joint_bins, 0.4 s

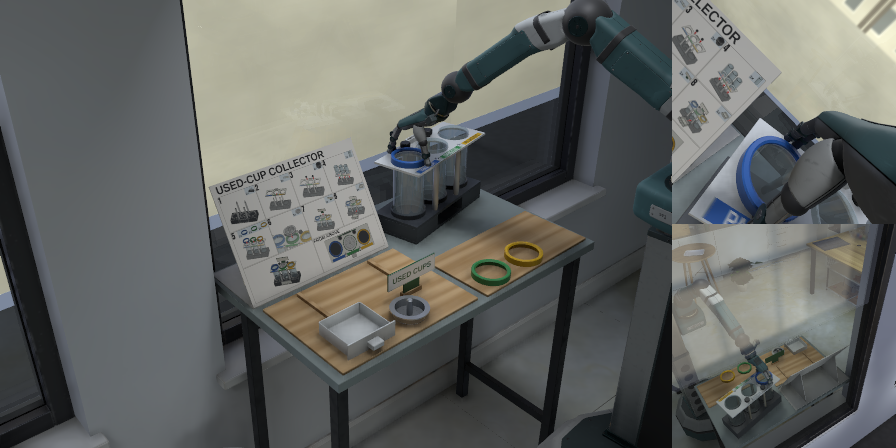R joints 81 50 81 11 6, 181 -686 222, 6 -2 -100, 7 -100 2, 96, tips 15 -13 123, 21 106 124, 4 107 125. Torso joints 734. Base. Camera 1557 540 1077, -58 -64 -50, -73 68 -3

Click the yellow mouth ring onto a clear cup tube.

129 117 133 134 128 255 128 128 128 128 128 128 128 128 128 128 128 128 128
